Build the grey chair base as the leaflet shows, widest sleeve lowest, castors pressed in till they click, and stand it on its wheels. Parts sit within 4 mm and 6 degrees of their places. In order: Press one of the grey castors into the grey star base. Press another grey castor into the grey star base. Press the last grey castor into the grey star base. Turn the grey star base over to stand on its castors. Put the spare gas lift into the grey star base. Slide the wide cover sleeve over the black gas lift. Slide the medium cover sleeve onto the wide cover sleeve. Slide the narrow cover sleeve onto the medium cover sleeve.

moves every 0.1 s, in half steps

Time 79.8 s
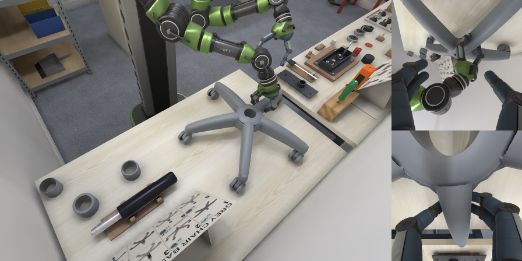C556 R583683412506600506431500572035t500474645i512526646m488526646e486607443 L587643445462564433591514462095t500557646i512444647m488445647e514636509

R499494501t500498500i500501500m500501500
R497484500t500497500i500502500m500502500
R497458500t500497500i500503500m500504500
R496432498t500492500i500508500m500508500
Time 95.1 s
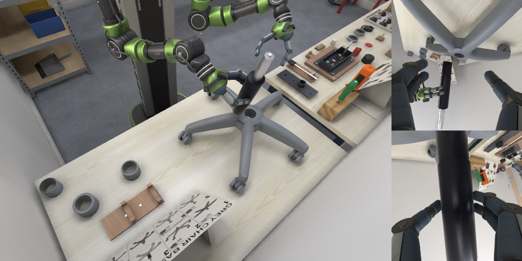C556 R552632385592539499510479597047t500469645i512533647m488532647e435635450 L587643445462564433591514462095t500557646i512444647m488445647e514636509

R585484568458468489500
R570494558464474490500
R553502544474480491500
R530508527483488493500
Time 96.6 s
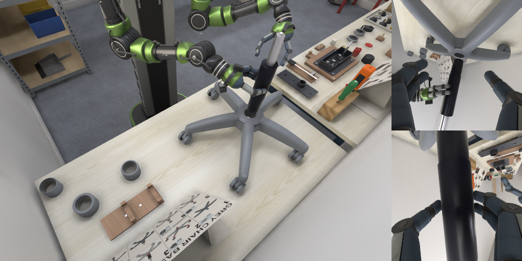C556 R565634395594535506494500600047t500469645i512533647m488533647e438634450 L587643445462564433591514462095t500557646i512444647m488445647e514636509

hold
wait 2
R496498501
R494504503
R494512503
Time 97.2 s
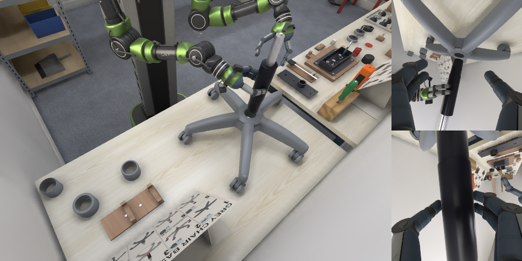C556 R565634395594535506494500600047t500469645i512533647m488533647e438634450 L587643445462564433591514462095t500557646i512444647m488445647e514636509

R494518503500500500500
R494522503
R496522501
R496522501
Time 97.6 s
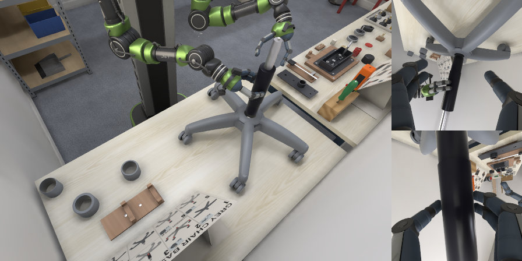C556 R565638395594535506494500600047t500469645i512533647m488533647e437634451 L587643445462564433591514462095t500557646i512444647m488445647e514636509

R496522501
R496526501500500500500
R496534501
R496542501
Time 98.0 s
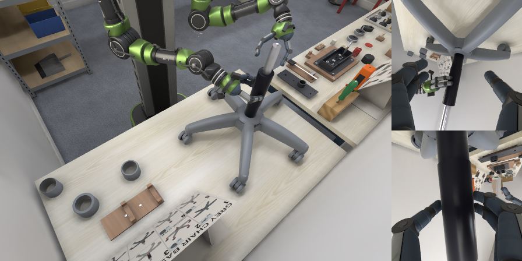C556 R565642395594535506494500600047t500469645i512533647m488533647e436634451 L587643445462564433591514462095t500557646i512444647m488445647e514636509

R497546503
R496548504
R496548504
R496542501
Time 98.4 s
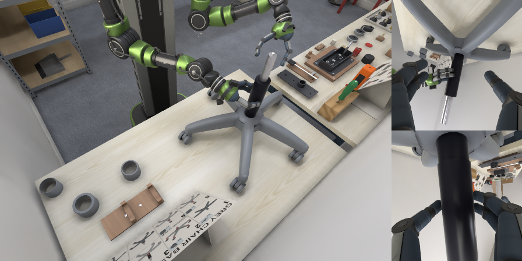C556 R565652395593535506494500600047t500469645i512533647m488533647e436635452 L587643445462564433591514462095t500557646i512444647m488445647e514636509

R496538501
R496532501
R496526501
R496518501
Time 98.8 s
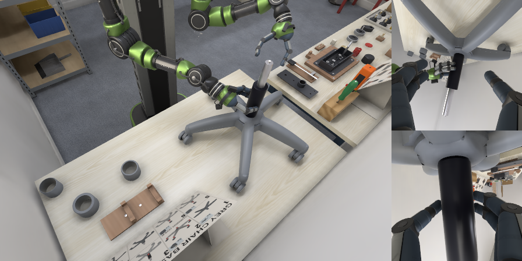C556 R565658395593535506494500600047t500469645i512533647m488533647e436635452 L587643445462564433591514462095t500557646i512444647m488445647e514636509

R496512501
R496508501
hold
hold
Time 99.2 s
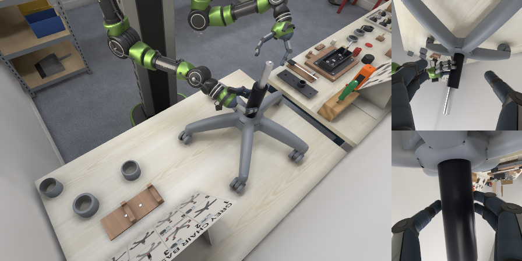C556 R565659395594534506494500600047t500469645i512533647m488533647e436634451 L587643445462564433591514462095t500557646i512444647m488445647e514636509

hold
R496508501t500512497i500490498m500490498
Rt500499500i500499500m500499500
R496506501t500498500i500501500m500501500
R493504501t500497500i500502500m500502500
R482498500t500497500i500503500m500503500
R462488499t500492500i500508500m500508500
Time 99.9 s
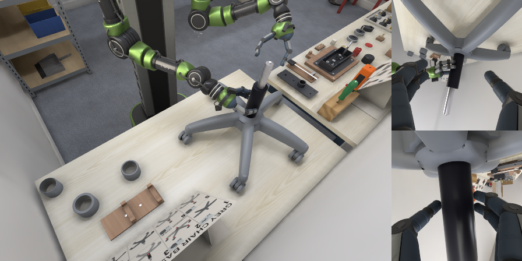C556 R564660395594535506494500600053t500466645i512536647m488536647e435635452 L587643445462564433591514462095t500557646i512444647m488445647e514636509

R435476496t500484501i500515500m500515500
R410470489500502500500t500478501i500521500m500521500
R386472478500510503500t500479500i500520499m500520499
R372480465498516504500
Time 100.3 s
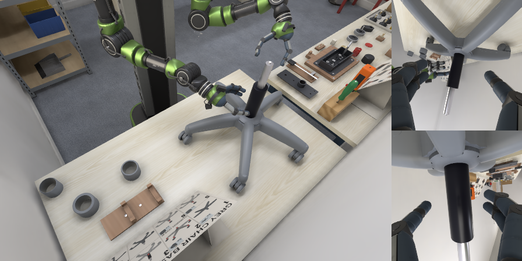C556 R552656393593535504495500600095t500444646i512556647m488556647e427636456 L587643445462564433591514462095t500557646i512444647m488445647e514636509

R361490450500524506500
R355500440500530508500i500502500m500502500
R349508434501534510500t500499500
R348512432501534510500t500499500
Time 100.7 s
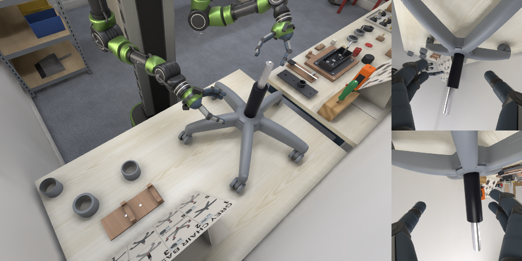C556 R529655384591539491510500599108t500438645i512562646m488562647e416636464 L587643445462564433591514462095t500557646i512444647m488445647e514636509

R347516431502534511500
R348516429502536511500
R348520429502536511500
R348522429502536511500
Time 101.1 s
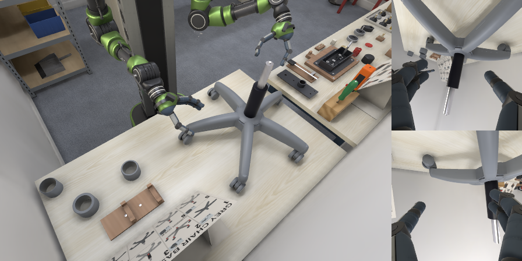C556 R504658372586545474529500596108t500437645i512562646m488562647e411635473 L587643445462564433591514462095t500557646i512444647m488445647e514636509

R348524429502536511500
R350526428504534510500
R350528428505534512500
R350532428507534510500
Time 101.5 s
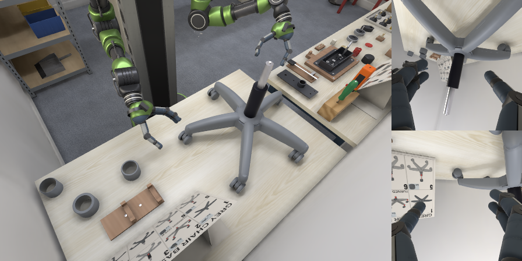C556 R480662360577550460546500589108t500437645i512562646m488562647e413634478 L587643445462564433591514462095t500557646i512444647m488445647e514636509

R350534428507536510500
R351536429507536510500
R351538429507536510500
R351540429507534510500
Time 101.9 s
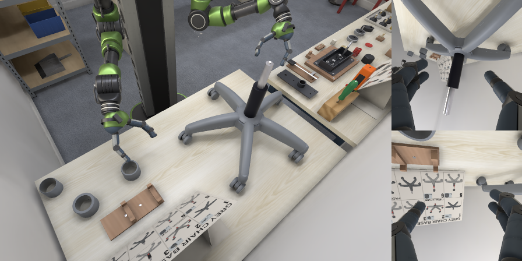C556 R456668349565556449562500579108t500437645i512562647m488562647e418635477 L587643445462564433591514462095t500557646i512444647m488445647e514636509

R351544429507534510500
R351544427508534509500
R352546428508534509500
R352546428509534508500
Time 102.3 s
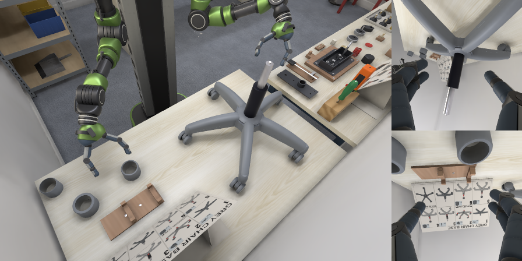C556 R432675337553561441575500566108t500437645i512562647m488562647e421636468 L587643445462564433591514462095t500557646i512444647m488445647e514636509

R354548430508534506500
R359550433508532506500
R379552442508528506500
R403554455505522506500
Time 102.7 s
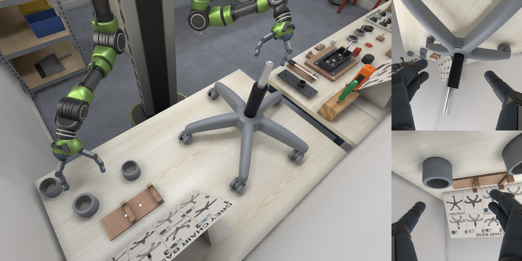C556 R410683326540565436585499552108t500437645i512562647m488562647e420636455 L587643445462564433591514462095t500557646i512444647m488445647e514636509

R439548471504514504500
R468538486
R488522495501504501500
hold
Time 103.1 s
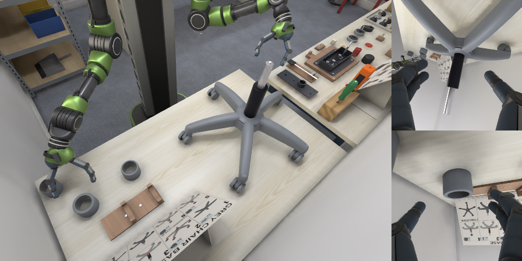C556 R402690322535567434588500547108t500437645i512562647m488562647e418636449 L587643445462564433591514462095t500557646i512444647m488445647e514636509

R499502501
hold
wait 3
R501500501
hold
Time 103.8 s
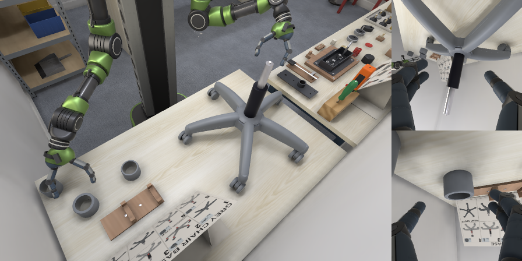C556 R402691322535567434588500547108t500437645i512562647m488562647e418636449 L587643445462564433591514462095t500557646i512444647m488445647e514636509

hold
hold
R505506493t500504500i500496500m500496500
R511516485t500505500i500495500m500495500
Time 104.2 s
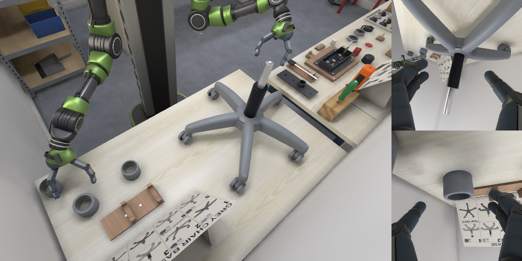C556 R402692322535567434588500547104t500439645i512560646m488560647e418636449 L587643445462564433591514462095t500557646i512444647m488445647e514636509

R519532470t500505500i500495500m500495500
R525546459t500505500i500495500m500495500
R528550453t500505500i500495500m500495500
R528548456t500505500i500494500m500495500
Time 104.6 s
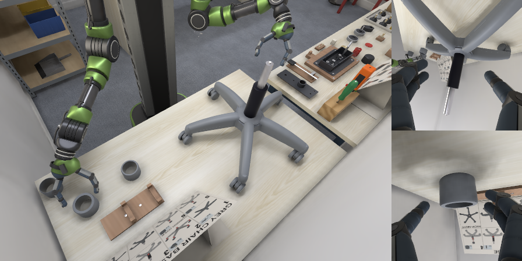C556 R406699315535567434588500547092t500445645i512554646m488554647e417634442 L587643445462564433591514462095t500557646i512444647m488445647e514636509

R522536467t500505500i500494500m500495500
R515524478t500505500i500494500m500495500
Rt500505500i500494500m500495500
R504504496t500505500i500494500m500495500
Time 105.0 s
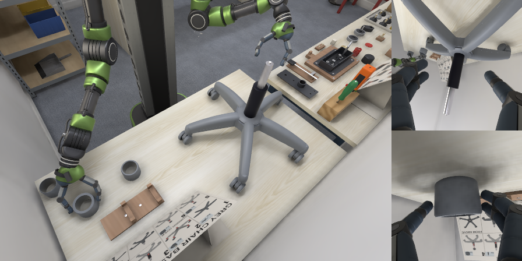C556 R409703311535567434588500547080t500451645i512547646m488548647e417633435 L587643445462564433591514462095t500557646i512444647m488445647e514636509

Rt500505500i500495500m500495500
Rt500505500i500495500m500495500
R499498501t500501500i500495500m500495500
R499494501t500501500i500499500m500499500
R499480501t500511500i500493500m500493500
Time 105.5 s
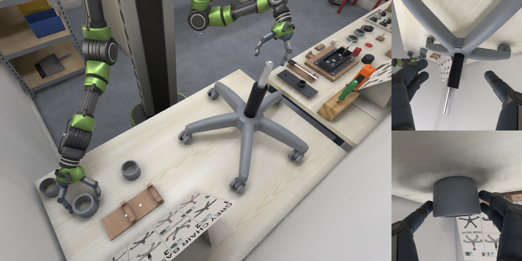C556 R409703311535567434588500547074t500453645i512544646m488544647e417633435 L587643445462564433591514462095t500557646i512444647m488445647e514636509

R500460503t500521498i500486499m500487499
R508430506t500527495i500480498m500481498
R522408515499496501500m500480497
R549392528500490503500t500526495i500478497m500478497
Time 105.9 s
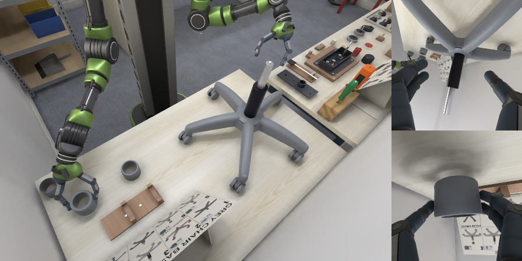C556 R410694312535567434588500547070t500457645i512544646m488544646e418634439 L587642445462564433591514462095t500557646i512444647m488445647e514636509

R577386544500486506500t500525495
R602384557500482508500
R617386564500480508500
R625388568500478508500
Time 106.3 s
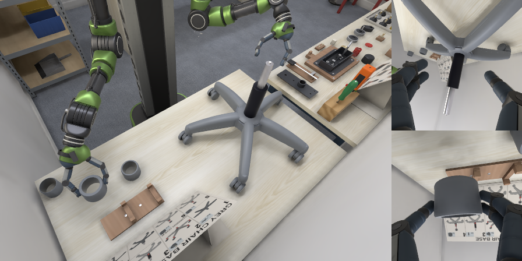C556 R424676319537569438584504554070t500457645i512544646m488544646e420636450 L587643445462564433591514462095t500557646i512444647m488445647e514636509

R628388571500478508500
R629390572498478507500
R630390574498480504500
R631392574498480504500
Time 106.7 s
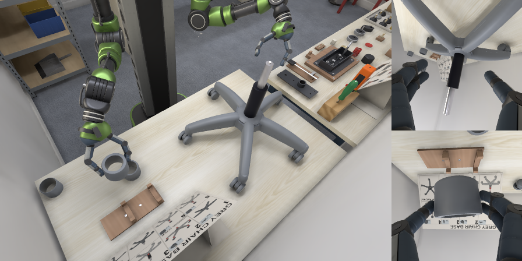C556 R442660329540570441578508562070t500457645i512544646m488544646e421636458 L587643445462564433591514462095t500557646i512444647m488445647e514636509

R632392572498480504500
R632394572499480501500
R633396574499482501500
R635398573499482499500
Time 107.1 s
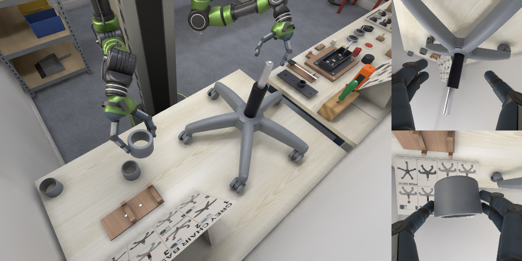C556 R467641342545571446570510571070t500457645i512544646m488544646e421636458 L587643445462564433591514462095t500557646i512444647m488445647e514636509

R635398573499482499500
R636400574500482497500
R636400574500480497500
R637402576500480494500
